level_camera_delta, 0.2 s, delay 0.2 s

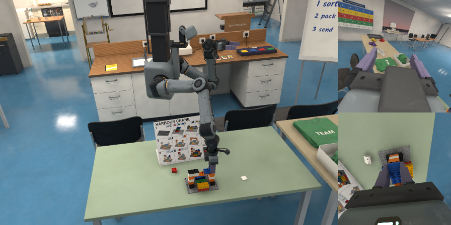R 190 1143 1280, 0 100 0, 12 0 -99, 31. L 440 592 1936, 91 -2 -42, -42 -3 -91, 94. Base. Camera 2014, -3 50 87, 100 6 0

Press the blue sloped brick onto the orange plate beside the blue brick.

R498512502501500500470 L500500500
